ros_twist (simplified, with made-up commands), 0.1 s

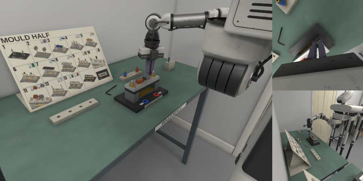R 606 -164 98, 1 0 -100, -43 -90 0, 8. Base. Camera 137 403 418, 60 -62 -51, -70 -71 4

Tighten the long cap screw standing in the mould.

twist: {linear: {x: 0.000, y: 0.000, z: 0.000}, angular: {x: 0.00, y: 0.00, z: -0.21}}
gripper: {position: 0.000}
cmd_vel: {linear: {x: 0.000, y: 0.000}, angular: {z: 0.00}}
